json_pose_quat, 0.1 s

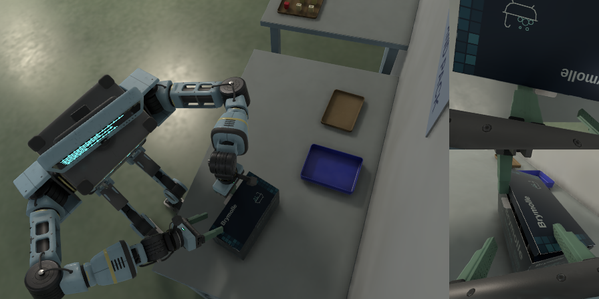R 561 41 942, 27 86 -42, 91 -9 40, 85. L 543 172 945, 2 0 -100, 12 -99 0, 0. Base. Camera 982 -113 2136, -41 28 -86, 75 65 -14
{"right": {"position": [0.561, 0.041, 0.942], "rotation": [0.212, -0.551, -0.639, -0.494], "gripper": 0.085}, "left": {"position": [0.543, 0.172, 0.945], "rotation": [0.001, 0.998, 0.062, 0.008], "gripper": 0.000}, "base": [0.000, 0.000, 0.000]}

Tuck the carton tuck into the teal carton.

{"right": {"position": [0.559, 0.041, 0.938], "rotation": [0.212, -0.551, -0.639, -0.493], "gripper": 0.084}, "left": {"position": [0.542, 0.172, 0.945], "rotation": [0.001, 0.998, 0.062, 0.009]}}
